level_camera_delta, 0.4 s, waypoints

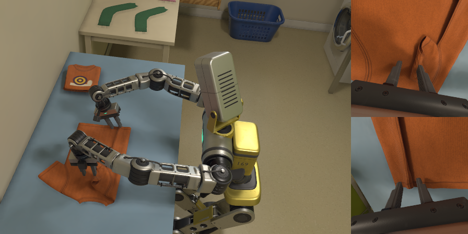R -157 1325 1269, 40 92 -3, -91 40 5, 32. L -237 1328 982, 16 99 -1, 99 -16 -6, 36. Base. Camera 1368, 7 70 71, 100 -10 0

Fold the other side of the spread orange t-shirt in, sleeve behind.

R483488501501500519500 L481486501501500511500 B500500500
